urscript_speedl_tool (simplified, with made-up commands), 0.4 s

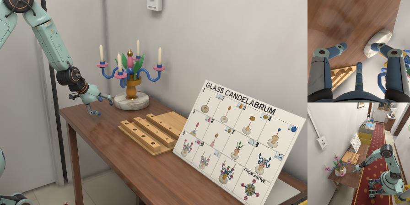R -242 609 1464, 44 74 52, 48 -68 56, 66, tips 0 -40 147, 34 22 147, -35 22 147. Base. Camera 669, 0 38 93, 100 1 0

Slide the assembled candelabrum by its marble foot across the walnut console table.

speedl(in_tool([-0.006, -0.058, -0.116, 0.00, 0.00, 0.00]), a=5)
rq_move(143)
set_thumb([0.000, 0.004, -0.001])
set_index([-0.003, -0.002, 0.001])
set_middle([0.002, -0.002, 0.000])
set_base([0.000, 0.000, 0.000])
